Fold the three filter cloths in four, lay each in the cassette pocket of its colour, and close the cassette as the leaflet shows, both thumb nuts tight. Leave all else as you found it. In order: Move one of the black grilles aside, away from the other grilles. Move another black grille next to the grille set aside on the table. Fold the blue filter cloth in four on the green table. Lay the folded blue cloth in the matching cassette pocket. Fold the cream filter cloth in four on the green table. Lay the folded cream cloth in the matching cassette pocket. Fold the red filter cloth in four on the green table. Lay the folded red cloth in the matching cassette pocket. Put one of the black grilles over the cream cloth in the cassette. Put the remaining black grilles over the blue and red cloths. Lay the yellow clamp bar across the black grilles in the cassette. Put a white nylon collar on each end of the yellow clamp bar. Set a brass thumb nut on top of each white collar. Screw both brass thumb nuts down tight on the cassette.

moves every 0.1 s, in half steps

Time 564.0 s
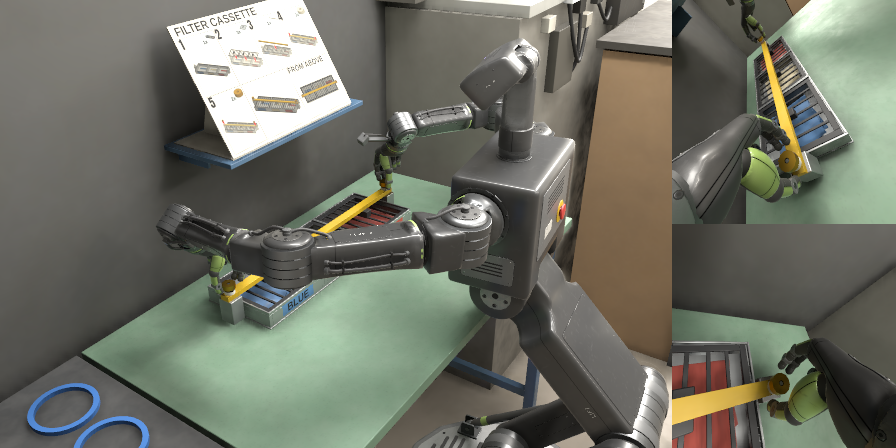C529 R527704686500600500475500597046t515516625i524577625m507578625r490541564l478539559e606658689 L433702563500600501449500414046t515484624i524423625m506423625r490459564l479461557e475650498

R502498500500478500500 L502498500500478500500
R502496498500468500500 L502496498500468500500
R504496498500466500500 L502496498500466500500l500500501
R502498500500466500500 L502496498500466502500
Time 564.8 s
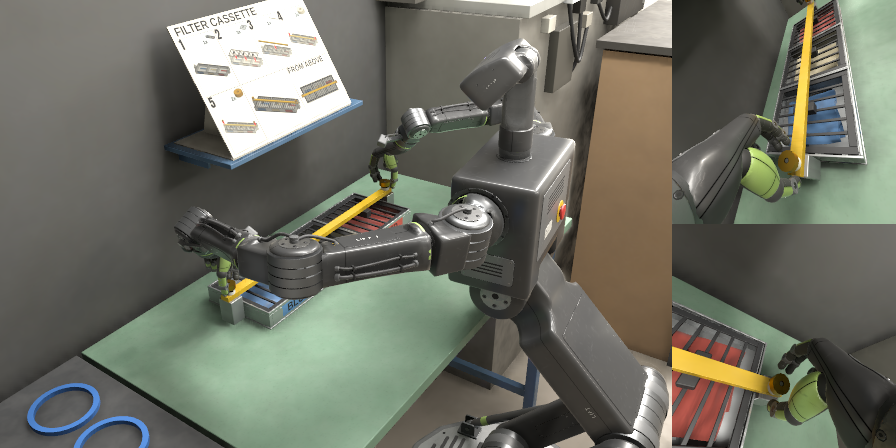C529 R527704686500600500434500575046t515516625i524577625m507578625r490541566l478539559e618656689 L433702563500600500493500400046t515484624i524423625m506423625r490459566l478461559e479647486

R502498500500466500500 L502496498500464502500e511484479
R502498500500466500500 L502496500502466500500
R502498500500466500500 L502498500502466500500
R502498500500466500500 L500498498500466500500
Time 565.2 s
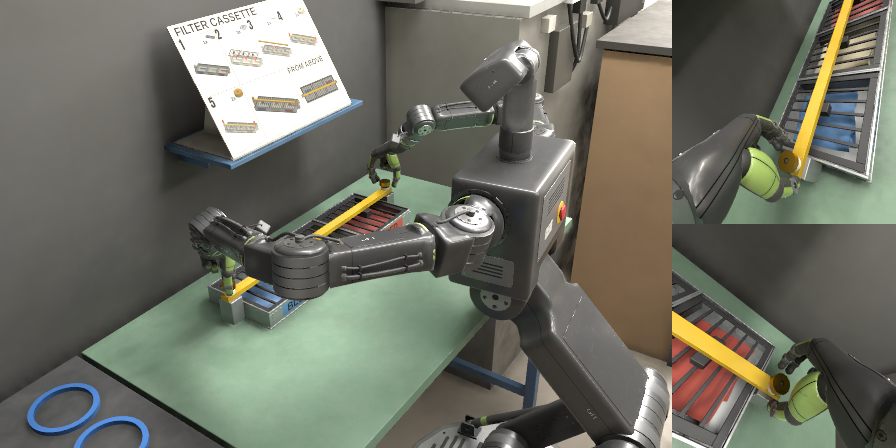C529 R527704686500600500417500556046t515516625i524577625m507578625r490541566l478539559e623656688 L433702563500600500520500402046t515484624i524423625m506423625r490459566l478461559e481645481

R500498498500466502500 L500496500500466502500
R502498500500466502500 L502498500500466500500
R502498500500466500500 L502498498500466500500
R502498500500466500500 L502498498500466500500e504480498
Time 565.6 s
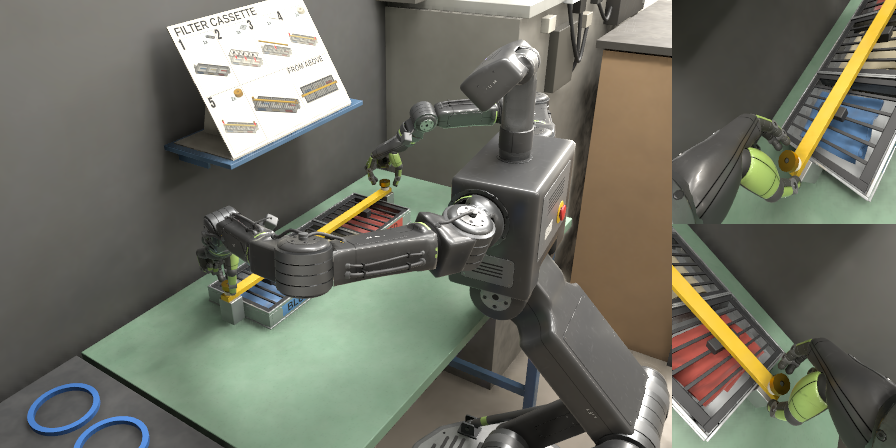C529 R527704686500600500405500532046t515516625i524577625m507578625r490541566l478539559e626656687 L433702563500600500544500410046t515484624i524423625m506423625r490459566l478461559e483642479

R502498500500466500500 L502498500500464500500
R502498500500466500500 L502496500500464502500
R502498498500466500500 L502498500500466500500
R502496498500466502500 L502498500500466500500e498500504
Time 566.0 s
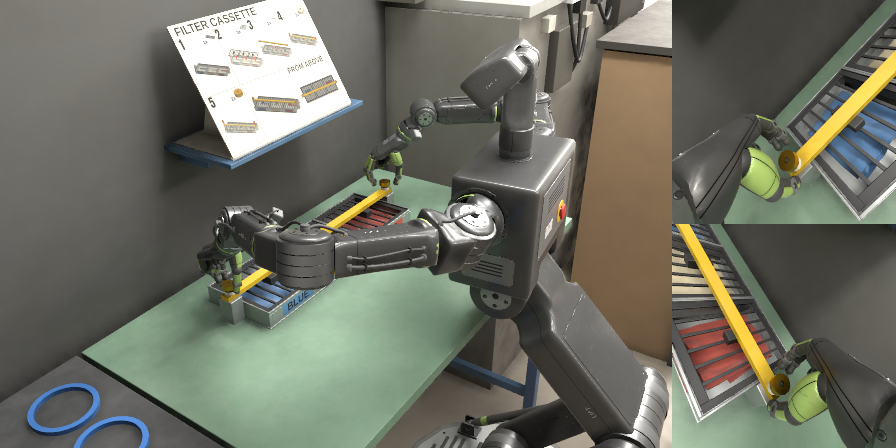C529 R527704686500600499400500507046t515516625i524577625m507578625r490541566l478539559e627656687 L433702563500600500566500425046t515484624i524423625m506423625r490459566l478461559e483638479

R502498500500464500500 L502498500498466500500
R502500500500464500500 L502498498500464500500
R500498498500466500500 L500496500500464500500
R502498498502466500500 L500498500500466500500
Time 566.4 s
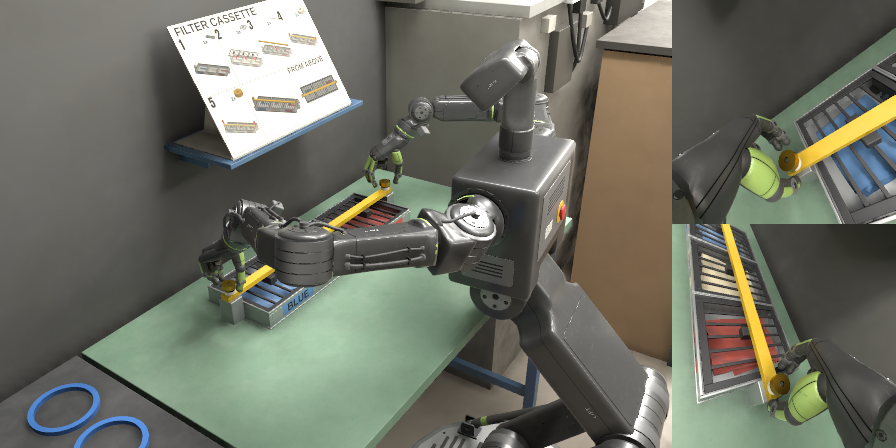C529 R527704686500600499402499481046t515516625i524577625m507578625r490541566l478539559e625657688 L433702563500600500583500445046t515484624i524423625m506423625r490459566l478461559e483638481

R502498498502464500500e484498503 L502498500500466502500
R502498500500466500500 L502498498500464502500
R500498500500466500500 L502498500500466500500
R502500498500466500500 L502498498500466500500
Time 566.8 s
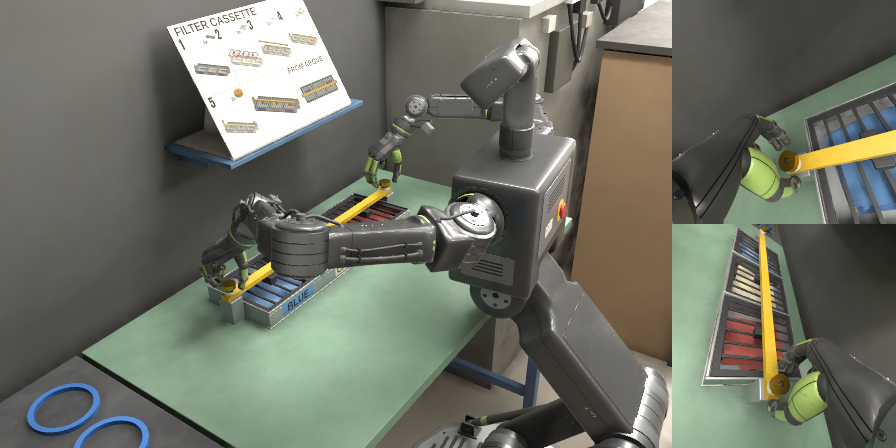C529 R527704686500600500410500456046t515516625i524577625m507578625r490541566l478539559e621657688 L433702563500600500595500468046t515484624i524423625m506423625r490459566l478461559e481637484

R502498498500466500500 L502496498500466500500
R502496498500464500500 L502498498500466500500
R502498498500464500500 L502498500500466500500
R500498498500474500500 L502498500500472500500
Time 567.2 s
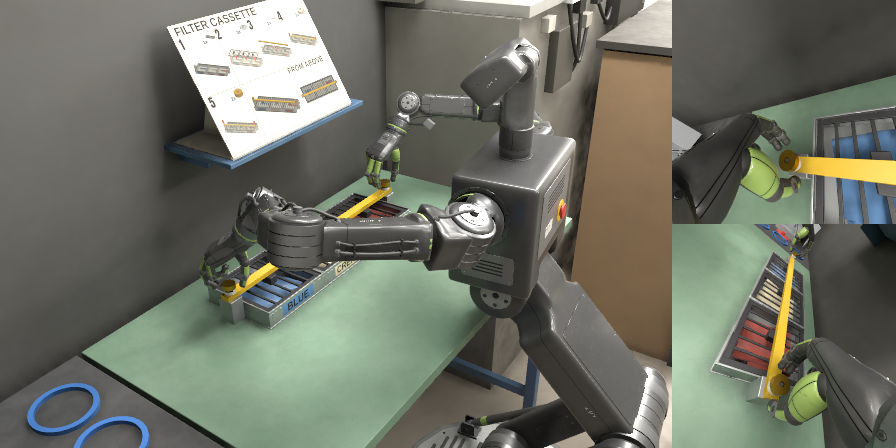C529 R527704686500600499425499434046t515516625i524577625m507578625r490541566l478539559e616658689 L433702563500600500600500493046t515484624i524423625m506423625r490459566l478461559e479636490

hold
hold
R502496498502500500500
hold
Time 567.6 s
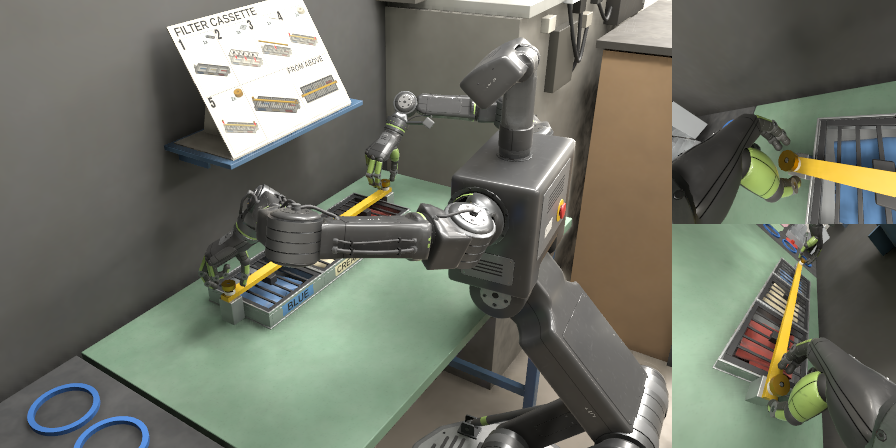C529 R527704686500600499428499430046t515516625i524577625m507578625r490541566l478539559e615658689 L433702563500600500600500499046t515484624i524423625m506423625r490459566l478461559e479636491

R502498498
Rt500512500i500488500m499489500 Lt500488500i500512500m500512500
hold
Rt500511500i500489500m500489500 Lt500489500i500511500m500511500
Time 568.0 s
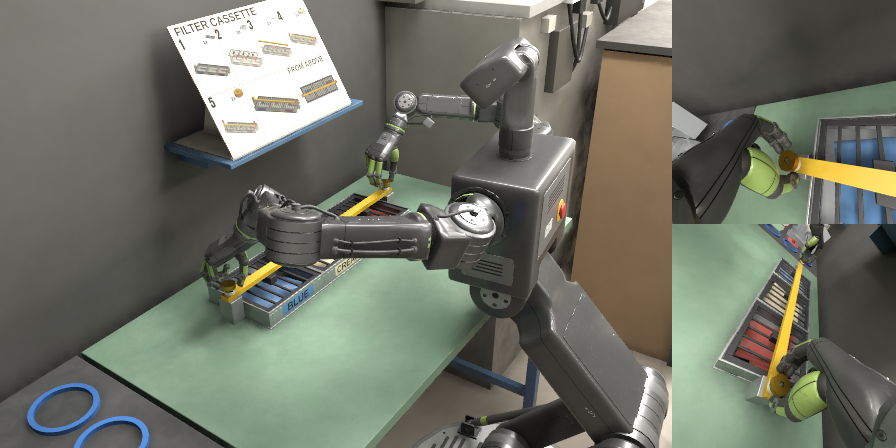C529 R527704686500600500428500430030t515524625i524568625m506569625r490541566l478539559e615658689 L433702563500600500600500499030t515476624i524432625m506431626r490459566l478461559e479636491

Rt501506498i500498499m500498499 Lt500494499i499502499m500502499
Rt502515495i499495498m500496498r500500498l501500498 Lt501486496i499506498m500506497r500500497l501499498
Rt503525491i498490497m499491496r500500497 Lt503476491i498510496m500511494
R500496498500508500500t503526491i498489497m500490496l501500497 L502498498500508500500t503476491i499512496m500512495r500500497l501499497
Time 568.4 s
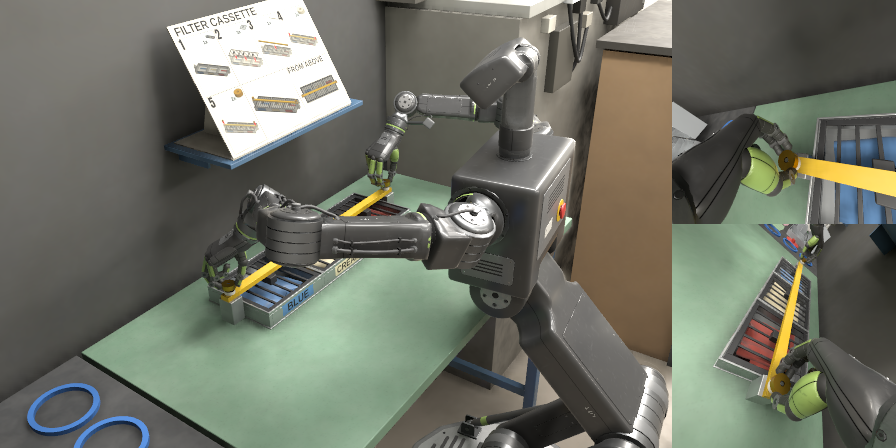C529 R527704686500600500428500430024t515528624i523566625m506567624r490541564l479539558e615658689 L433702564500600500600500499024t515472624i524433625m506432625r490459564l479460558e479636491

R500496496500522500500t503526491i498487496m500488496r500500497 L500498498500522500500t503475491i498514496m500514495r500500497
R500496496500530500500r500500497l501500498 L500496498500532500500l500500498
R500496496500534500500t503526491l500500498 L500496498500534500500r500500497l500500498
R500496498500536500500r500500497l500500498 L500498498500534500500t500482495i499509498m500510497r500500497l500500498e510502475
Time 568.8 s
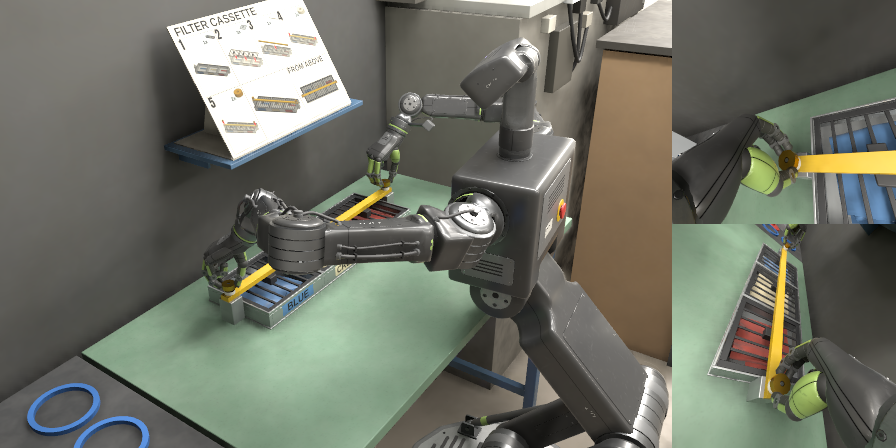C529 R527704686500600500416500446023t514528624i523566625m506566624r490540561l479539555e619658689 L433702563500600499598500479023t516472624i524435625m506433625r490459561l479460555e480637486

R500496498500534502500l500500498e524486498 L502498498502534500500t500483495i499508498m500509497l500499498
R502496498500534502500 L502498498502534500500t499484495i499507498m500508497r500499497l500499498
R500496498500534500500t504525492i499489497m499490497r500501498l500501498 L500498498500534500500t499485496l500499498
R500496498500534500500 L500498498500534500500t499486496i499506498m500508497l500499498
